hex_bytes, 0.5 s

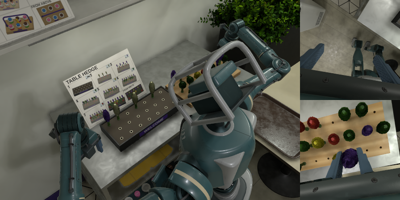R 365 828 1185, -19 94 28, 78 -2 62, 30. L -256 713 423, -1 100 0, 53 0 85, 110. Base. Camera 1897, -5 71 70, 100 6 0

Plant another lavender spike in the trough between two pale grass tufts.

95E23E79A8098187EFFFF800800800800800800000800800800
